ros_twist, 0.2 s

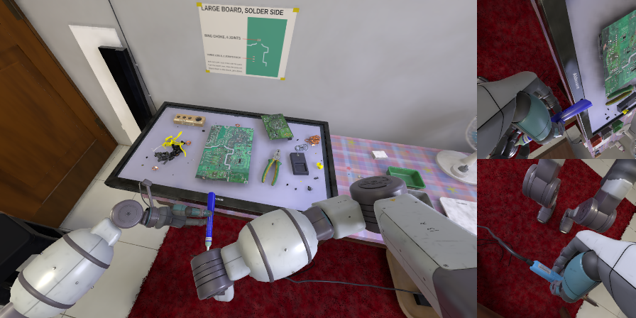R 346 29 575, 64 -11 -76, -75 10 -65, 13, tips 18 42 152, 28 74 154, 6 77 155. L 491 110 673, 1 -100 1, -15 1 99, 19, tips 21 -40 153, 30 -81 154, 6 -78 154. Base. Head 0 52. Camera 229 0 1323, 62 0 -78, 0 -100 0

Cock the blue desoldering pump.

right_twist: {linear: {x: -0.001, y: 0.040, z: -0.175}, angular: {x: 0.03, y: 0.00, z: -0.01}}
right_gripper: {position: 0.000}
right_thumb: {thumb_x: 0.000, thumb_y: 0.000, thumb_z: 0.000}
right_index: {index_x: 0.000, index_y: 0.000, index_z: 0.000}
right_middle: {middle_x: 0.000, middle_y: 0.000, middle_z: 0.000}
left_twist: {linear: {x: -0.053, y: -0.073, z: -0.094}, angular: {x: -0.02, y: 0.23, z: -0.02}}
left_gripper: {position: 0.004}
left_thumb: {thumb_x: 0.000, thumb_y: 0.000, thumb_z: 0.000}
left_index: {index_x: 0.000, index_y: 0.000, index_z: 0.000}
left_middle: {middle_x: 0.000, middle_y: 0.000, middle_z: 0.000}
cmd_vel: {linear: {x: 0.000, y: 0.000}, angular: {z: 0.00}}
head: {pan: 0.00, tilt: 0.00}
